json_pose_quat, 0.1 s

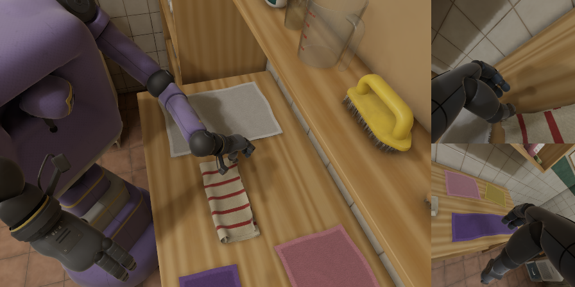R 527 -167 335, 0 0 -100, 100 0 0, 83, tips 17 -11 104, 26 92 107, 7 92 107. L 562 303 60, 8 20 -98, -42 -88 -22, 23, tips 17 -21 105, 26 -60 107, 7 -60 107. Camera 760 -191 821, -31 52 -80, 86 51 0
{"right": {"position": [0.527, -0.167, 0.335], "rotation": [0.001, -0.707, -0.708, -0.001], "gripper": 0.083, "thumb": [0.017, -0.011, 0.104], "index": [0.026, 0.092, 0.107], "middle": [0.007, 0.092, 0.107]}, "left": {"position": [0.562, 0.303, 0.060], "rotation": [0.108, -0.970, 0.216, -0.018], "gripper": 0.023, "thumb": [0.017, -0.021, 0.105], "index": [0.026, -0.060, 0.107], "middle": [0.007, -0.060, 0.107]}}

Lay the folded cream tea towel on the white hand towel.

{"left": {"rotation": [0.109, -0.970, 0.217, -0.019], "thumb": [0.017, -0.021, 0.106]}}
